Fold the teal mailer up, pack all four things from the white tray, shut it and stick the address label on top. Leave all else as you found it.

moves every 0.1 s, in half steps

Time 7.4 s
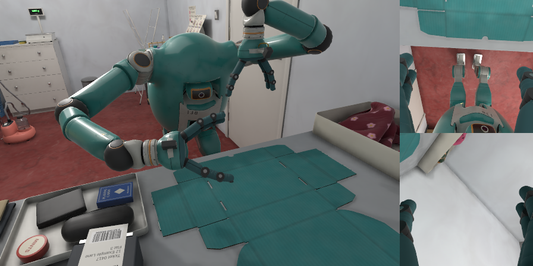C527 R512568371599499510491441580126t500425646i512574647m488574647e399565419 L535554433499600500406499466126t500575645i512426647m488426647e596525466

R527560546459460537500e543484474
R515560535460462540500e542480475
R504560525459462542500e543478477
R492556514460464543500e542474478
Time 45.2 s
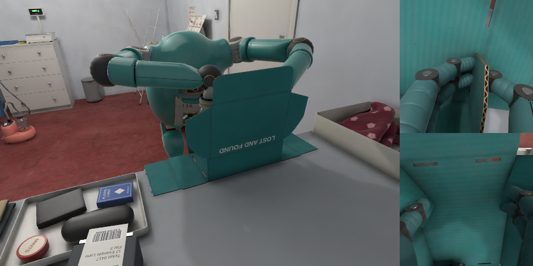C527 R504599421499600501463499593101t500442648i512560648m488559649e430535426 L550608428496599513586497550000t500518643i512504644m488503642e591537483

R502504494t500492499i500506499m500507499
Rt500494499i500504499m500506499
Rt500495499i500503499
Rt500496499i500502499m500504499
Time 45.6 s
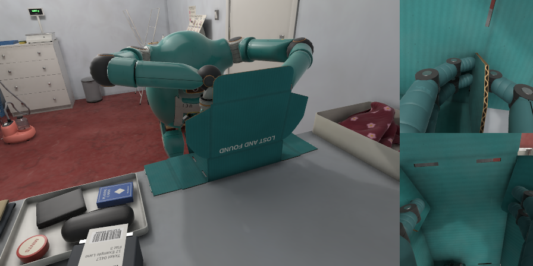C527 R504599421499600501463499593112t500436647i512565647m488564648e430535426 L550608428496599513586497550000t500518643i512504644m488503642e591537483

hold
Rt500497499i500502500
hold
hold
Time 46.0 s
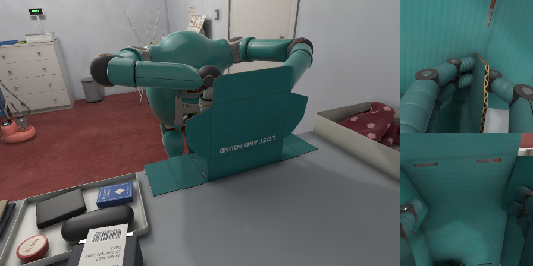C527 R504599421499600501463499593116t500433646i512567647m488565648e430535426 L550608428496599513586497550000t500518643i512504644m488503642e591537483

hold
Rm500502499
R490504490
R468504483
R442502474t500498500m500502500
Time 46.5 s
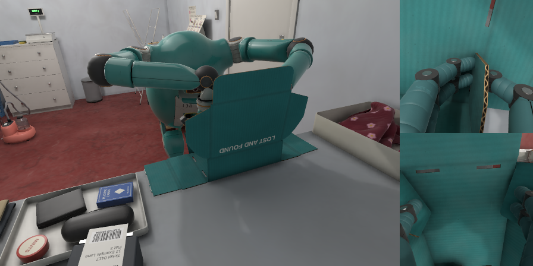C527 R501599419499600501463499593117t500433646i512568647m488566647e427535426 L550608428496599513586497550000t500518643i512504644m488503642e591537483

R419502465i500501500m500503500
R404502469503500492500t500495500i500504500m500505500e400488520
R400498486509500477500m500504500
R394496504516500463500t500495500i500505500m500505500
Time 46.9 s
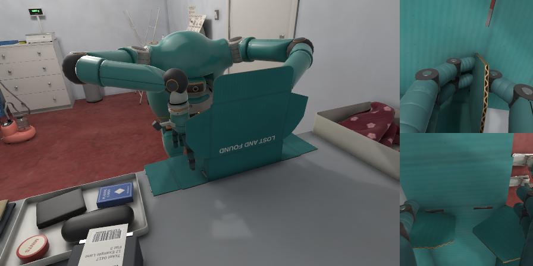C527 R481599414508600504463499593126t500428646i512571647m488571647e404533431 L550608428496599513586497550000t500518643i512504644m488503642e591537483

R395496517519500455500m500503500
R397498521520500451500t500504500i500495500m500495500
R398502524521500449500t500504500i500495500m500495500
R406516527519502452500m500496500
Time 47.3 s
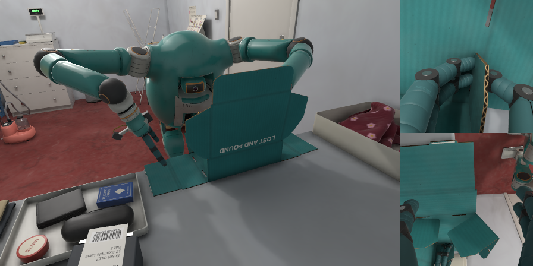C527 R459598420543588519463498593122t500430646i512569647m488569647e374532451 L550608428496599513586497550000t500518643i512504644m488503642e591537483

R418536530515506454500t500503499i500497499m500497499
R426550536514508456500t500501500i500499500m500499500
R429556538514508459500t500508502i500494502m500494502
R441558532512508462500t500501500i500498500m500498500
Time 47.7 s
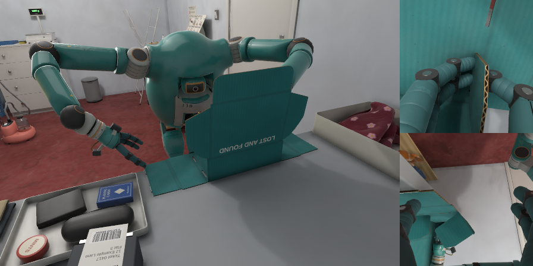C527 R442607428571567524468499595117t500432646i512566647m488566647e364528464 L550608428496599513586497550000t500518643i512504644m488503642e591537483

R460560523509506470500t500507501i500493501m500493501
R485554514507504480500t500498499i500502499m500502499
R518540505t500498499i500503499m500503499
R539526503
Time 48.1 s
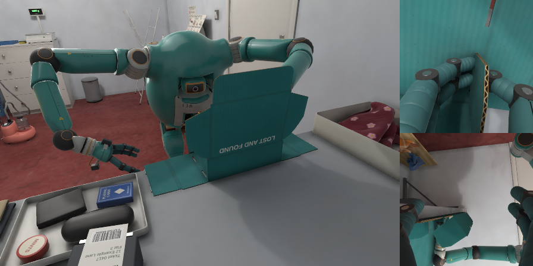C527 R438618432581553524472499596113t500434646i512564647m488564647e364533462 L550608428496599513586497550000t500518643i512504644m488503642e591537483

R548512504
R538486505501500498500
R520450499
R512428494501498498500
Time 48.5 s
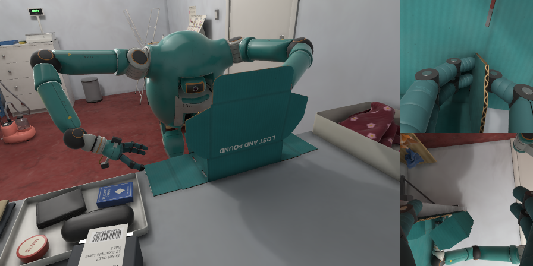C527 R445614433582552524472499596115t500433646i512566647m488566647e364533462 L550608428496599514586497550000t500518643i512504644m488503642e591537483

R514424490501494496500
R526428487502490494500
R539432486503488495500
R554446489498488496500t500499499
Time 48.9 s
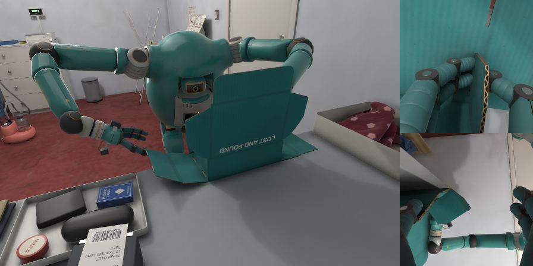C527 R450597432581550530466499594115t500433646i512566647m488566647e364528464 L550608428496599513586497550000t500518643i512504644m488503642e591537483

R571466493486492495500
R580486497479496502500
R583498500474502513500
R579506502470508518500e518498478
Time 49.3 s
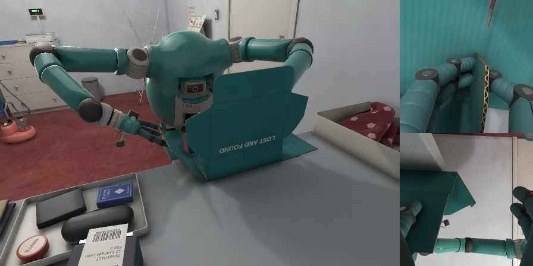C527 R466593432579556525463512592116t500433645i512566647m488566647e366530460 L550608428496599514586497550000t500518643i512504644m488503642e591537483

R569514507473510518500e519498477
R560520508477512516500t500500501e520498475
R549524507481512513500e521504473
R540524506482510515500
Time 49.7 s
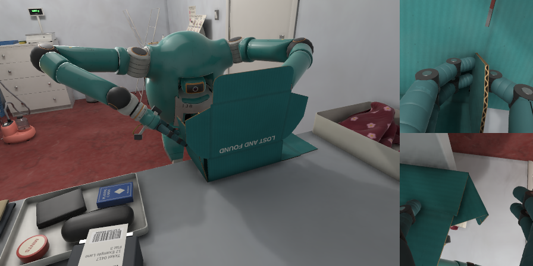C527 R478596434573568506469525592118t500431645i512566647m488566647e370530455 L550608428496599513586497550000t500518643i512504644m488503642e591537483

R527520504488508511500
R514510500t500502501
hold
Rt500503501
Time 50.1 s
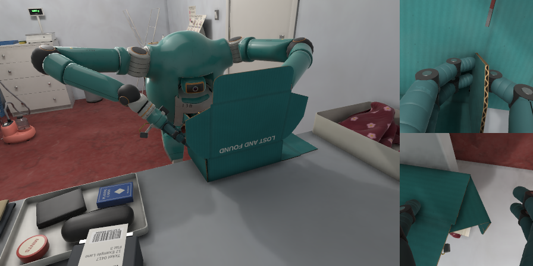C527 R481598435570571499472529591118t500431645i512566647m488566647e372530452 L550608428496599513586496550000t500518643i512504644m488503642e591537483

hold
R510502485499498502500t500504500
R519498467498500503500
R524494458495500504500t500503500
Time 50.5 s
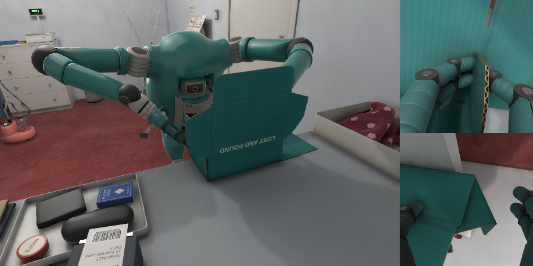C527 R482598432570571498472530591114t500435646i512566647m488566647e374531451 L550608428496599513586496550000t500518643i512504644m488503642e591537483

R523488460494500505500
R520480465492498504500t500499500
R517472468488498504500t500498500
R517468475483494503500t500497500
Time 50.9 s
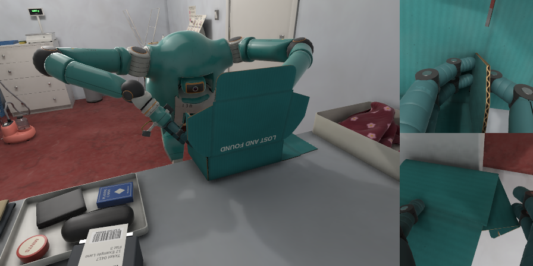C527 R486593426568573492472536589114t500436646i512566647m488567646e377530448 L551608428496599513586497550000t500518643i512504644m488503642e591537483

R517470480482486502500t500497500
R515476482483482503500
R515486486490482510500m500497501
R517496490496484517500t500499500m500496501
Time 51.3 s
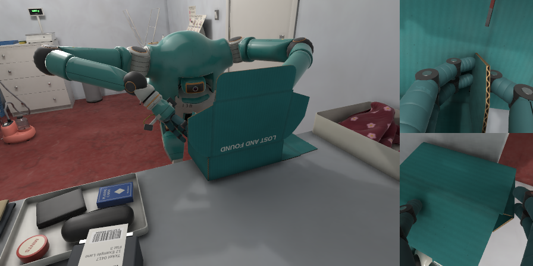C527 R489588423567574491462544581118t500433646i512566647m488569646e379529446 L551608428496599513586497550000t500518643i512504644m488503642e591537483

R517502493498486520500
R519504494500486527500m500494502e549490466
R523508494503488534500
R525512496507492539500t500501500m500494502
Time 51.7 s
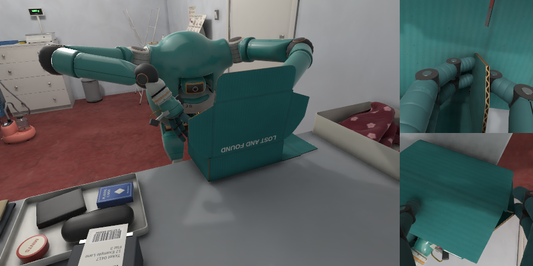C527 R491588423552585496447536577119t500431645i512566647m488568646e389528439 L551608427496599513586497551000t500518643i512504644m488503642e591537483

R524516497511494544500m500494501
R520520497511498547500t500502500m500494501
R515522496510504549500
R511526495510506549500
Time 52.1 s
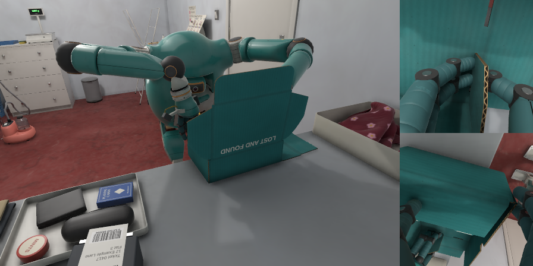C527 R494591423522598500438514578116t500432645i512566647m488565647e408526431 L551608427496599513586497551000t500518643i512504644m488503642e591537483

R506528495511504547500
R502530497512502542500m500497501
R501532498515500538500
R498534499516500533500t500503501m500498501
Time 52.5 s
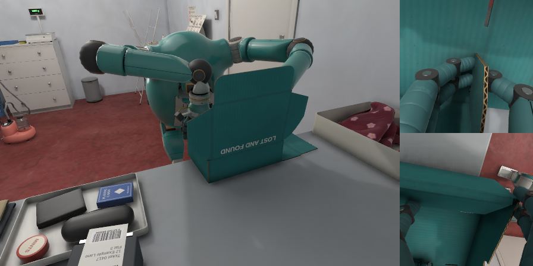C527 R495596423493600506439490578117t500431645i512566647m488564647e426527427 L551608427496599513586497550000t500518643i512504644m488503642e591537483

R497532500517500529500t500504501
R496532502516500523500m500500501
R496536502513498519500t500504501m500501500
R494540501512498514500t500503501e528522498
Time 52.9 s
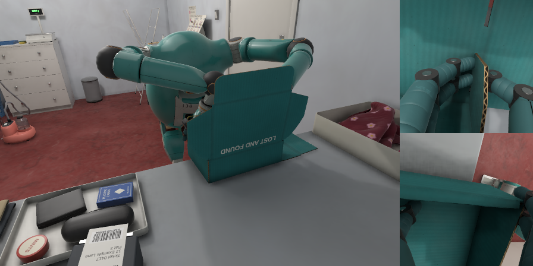C527 R494601424476596515441473576116t500433645i512567646m488565647e436531426 L551608427496599513586497550000t500518643i512504644m488503642e591537483

R496544499512500511500e523522499
R497538500509500509500t500501501i500497501
R494540501
Rt500499501m500500499
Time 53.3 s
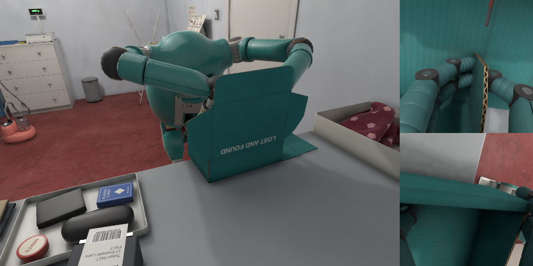C527 R495603424474595515441472576114t500436645i512569646m488565647e438531426 L551608427496599513586497550000t500518643i512504644m488503642e591538483

Rt500498501i500495502
Rt500496501i500494502
R493534503m500501500 L503536502t500493498i500504498m500503499
R493532503t500495500i500493502 L503532502t500501500i500501500m500501500
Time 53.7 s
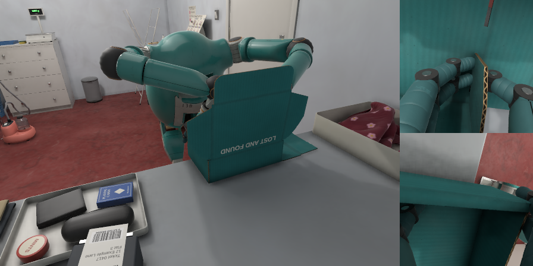C527 R495603424475596514441473576113t500437646i512568646m488565646e438531426 L551608427496599513586497550000t500518643i512503644m488503642e591538483

R494530501t500494499i500493502 L503526502t500502500i500499500m500499500
Rt500494499 L503520502t500503501i500497500m500497501
Rt500493499 L505514503t500504501i500496500m500495501
Ri500493502 L506506502t500511502i500486501m500484503
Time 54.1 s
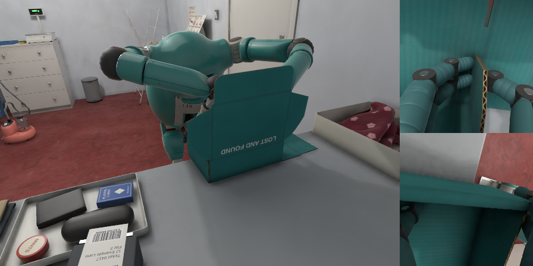C527 R495603424474596515441472576113t500436646i512567646m488566646e438531426 L551609428496599513586497550000t500518642i512500644m488501642e591538483

Rt500492498 L508494503t500524503i500475502m500468504
R494530501513500509500t500491498 L509482501t500537501i500471502m500459503
L507468497t500537499i500469502m500459501
R494530501t500490498i500493502 L507454497t500526500i500464501m500467500
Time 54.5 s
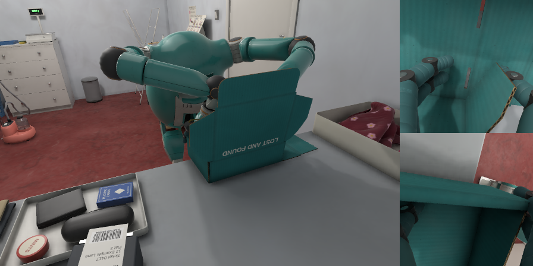C527 R494603424474595515441472576113t500436646i512566646m488566646e438531426 L552604429495599513586497550068t500553645i512472647m488463646e592535485

L506448502497502500500t500499501i500487500m500495501
Rt500490498i500494503 L505448503492510497500t500498501i500489499m500497501
Rt500490497 L504450505488514496500t500507500i500488499m500493500
Rt500489497 L499450504486514495500t500516501i500479500m500482500
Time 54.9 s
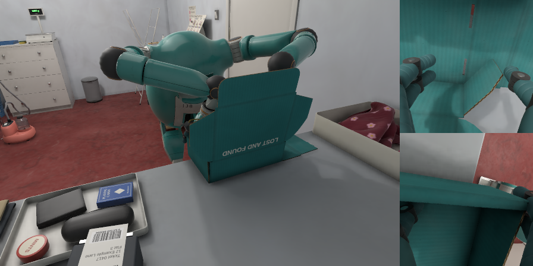C527 R494603424474595515441472576114t500435646i512566647m488566646e438531426 L553592430497600508589499545092t500560646i512451647m488450647e595529488

Ri500494502 L503456507488516496500t500513501i500482500m500483500
L508468513491522499500i500486500m500486500
Rt500489497i500493501 L510480517494526498500t500504499
L510490517498530499500t500500499
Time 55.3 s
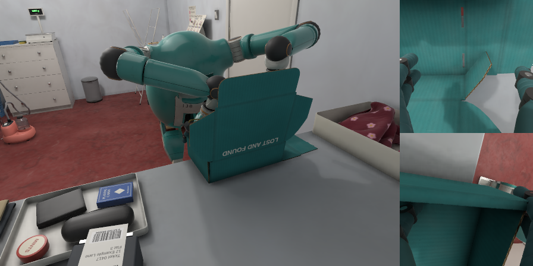C527 R494603424474595516441471576115t500434646i512566647m488566646e438531426 L554584433500600500595500530126t500574646i512431647m488431647e599524493

Rt500488497 L513498516502532501500t500498499
Ri500495501 L513502519502532501500
L513504519502532501500
Rt500488497i500496501 L513504519502532501500
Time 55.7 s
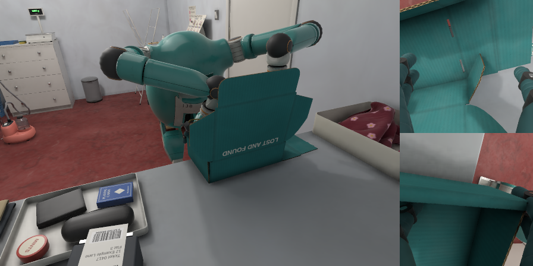C527 R494603424474595516441472576114t500434646i512564647m488566646e438531426 L557583438500600499600500506125t500572646i512430647m488430647e603524498

L515504520502532501500
Rt500487496i500497501 L515504520500532500500
L515504520501532498500
L515504520503532500500e512492521
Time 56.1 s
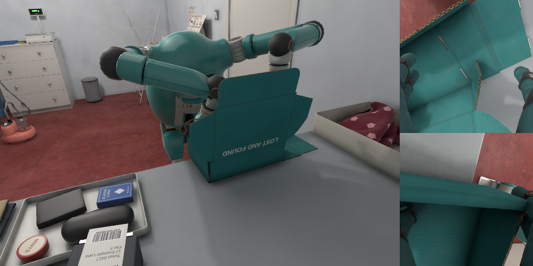C527 R494603424474595516441472576114t500434646i512565647m488566646e438531426 L559583444500600499598500481125t500572645i512430647m488430647e606524503

Ri500498501 L513504519502532501500e511492520
Rt500486496 L513506516502532501500e513504519
L511510512502532501500e513510516
L509510509500532500500e510504514
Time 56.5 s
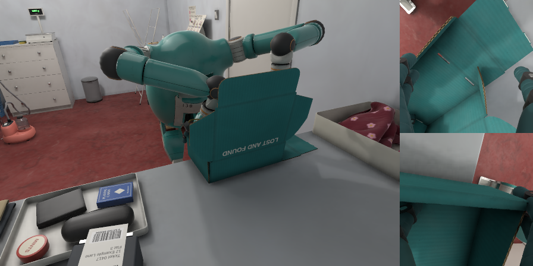C527 R494603424474595516441472576115t500434646i512566647m488566646e438531426 L562584448500600500590500457125t500572645i512430647m488430647e609524507

L505510506500532500500
L507512505502532501500
Rt500485496 L507514505502532501500
L508514503501532498500
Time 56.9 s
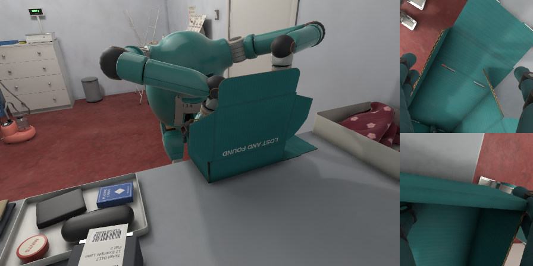C527 R494603424474595516441472576115t500434646i512566647m488566646e438531426 L563586451499600500577500436125t500572645i512430647m488430647e611525509

Rt500485495i500498500 L508514503501532498500
L507514505502532501500
L507512505502530501500
Rt500484495 L506510502500524500500
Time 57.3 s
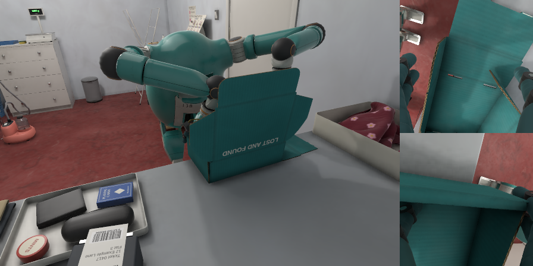C527 R494603424474595515441472576115t500434646i512565646m488566646e438531426 L564588452500600500559500420125t500572645i512430647m488430647e612527510

L503508500500514500500
Ri500499501
Rt500484495
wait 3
Rt500483494
L502504494
hold
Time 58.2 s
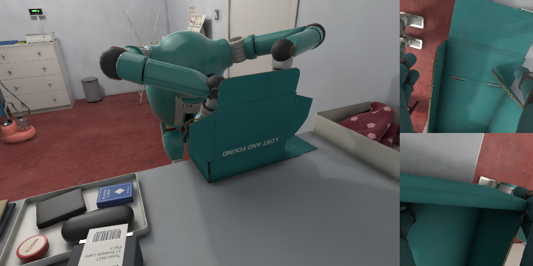C527 R494603424474595516441472576116t500433646i512566647m488566646e438531426 L564589453500600500554500416125t500572645i512430647m488430647e612527511

hold
hold
L502518494t500498501m500501500
L502536494t500491503i500505502m500506502
Ri500498500 L501552488t500497501i500501501m500502501
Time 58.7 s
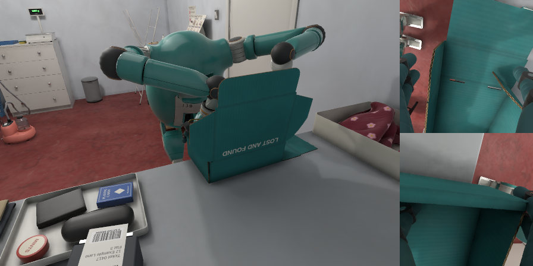C527 R494603424474595516441472576116t500433645i512566647m488566646e438531426 L564592452500600500554500416121t500569646i512430647m488431647e612529510

L501558478t500491502i500507502m500507502e492520480
Rt500483494 L501540457500508500500t500486502i500511502m500511502
L498518437500516500500t500483503i500514503m500514503
Ri500500501 L478506438500518500500t500487501i500510501m500511501
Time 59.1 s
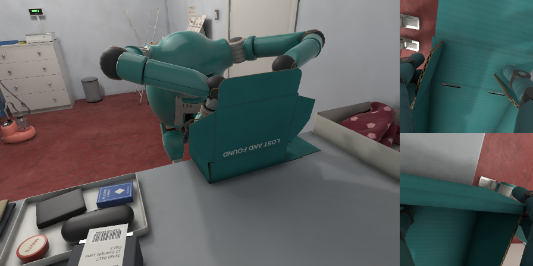C527 R494603424474595515441472576119t500429644i512565647m488566646e438531426 L564600444500600500549500413097t500555649i512441650m488440649e609533504

Rt500487496i500501500 L458504449500516500500t500514496i500491497m500491497
Rt500492498 L445502457500514500500t500520495i500488496m500486496
Rt500496499 L442502461500510500500t500522494m500486495
Rt500498500 L438502466t500515495m500491497
